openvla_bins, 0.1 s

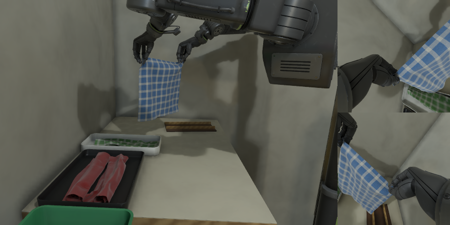R 58 -232 1100, -28 95 14, -82 -31 47, 0, tips 15 39 102, 17 47 105, 3 45 104, -11 43 102, -23 44 92. L -101 -202 957, -19 96 20, 68 28 -67, 0, tips 13 -35 105, 20 -42 106, 2 -42 106, -10 -38 103, -23 -40 92. Base. Camera 373, 2 -97 -24

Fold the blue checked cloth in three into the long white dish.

128 128 128 128 128 128 0 128 128 128 128 128 128 128 128 128 128 127 128 128 128 128 128 128 128 128 128 128 0 128 128 128 128 128 128 128 128 128 128 128 128 128 128 128 128 128 128
